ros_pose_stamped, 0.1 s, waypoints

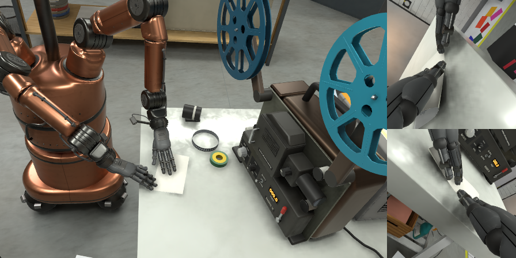R 513 319 741, 5 11 -99, 27 96 12, 25, tips 47 87 62, 22 120 82, 3 130 85, -15 122 82. L 414 428 741, 7 14 -99, -98 -17 -9, 26, tips 47 -87 63, 22 -121 80, 3 -131 84, -15 -122 81. Camera 1138 371 1579, -72 15 -68, 10 99 11
right_pose: {position: {x: 0.5130, y: 0.3194, z: 0.7411}, orientation: {x: 0.135, y: 0.989, z: 0.058, w: 0.017}}
right_gripper: {position: 0.0247}
right_thumb: {thumb_x: 0.0469, thumb_y: 0.0874, thumb_z: 0.0623}
right_index: {index_x: 0.0224, index_y: 0.1199, index_z: 0.0815}
right_middle: {middle_x: 0.0034, middle_y: 0.1295, middle_z: 0.0851}
right_ring: {ring_x: -0.0151, ring_y: 0.1217, ring_z: 0.0819}
left_pose: {position: {x: 0.4139, y: 0.4281, z: 0.7411}, orientation: {x: -0.764, y: 0.640, z: 0.020, w: 0.077}}
left_gripper: {position: 0.0260}
left_thumb: {thumb_x: 0.0467, thumb_y: -0.0873, thumb_z: 0.0625}
left_index: {index_x: 0.0220, index_y: -0.1213, index_z: 0.0802}
left_middle: {middle_x: 0.0031, middle_y: -0.1305, middle_z: 0.0837}
left_ring: {ring_x: -0.0150, ring_y: -0.1216, ring_z: 0.0815}

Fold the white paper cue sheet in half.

right_pose: {position: {x: 0.5117, y: 0.3193, z: 0.7375}, orientation: {x: 0.135, y: 0.990, z: 0.048, w: 0.015}}
right_gripper: {position: 0.0218}
right_thumb: {thumb_x: 0.0465, thumb_y: 0.0873, thumb_z: 0.0624}
right_index: {index_x: 0.0224, index_y: 0.1200, index_z: 0.0814}
right_middle: {middle_x: 0.0044, middle_y: 0.1235, middle_z: 0.0912}
right_ring: {ring_x: -0.0153, ring_y: 0.1220, ring_z: 0.0820}
left_pose: {position: {x: 0.4130, y: 0.4276, z: 0.7382}, orientation: {x: -0.763, y: 0.643, z: 0.026, w: 0.068}}
left_gripper: {position: 0.0223}
left_thumb: {thumb_x: 0.0477, thumb_y: -0.0872, thumb_z: 0.0628}
left_index: {index_x: 0.0230, index_y: -0.1186, index_z: 0.0833}
left_middle: {middle_x: 0.0042, middle_y: -0.1259, middle_z: 0.0891}
left_ring: {ring_x: -0.0150, ring_y: -0.1222, ring_z: 0.0813}
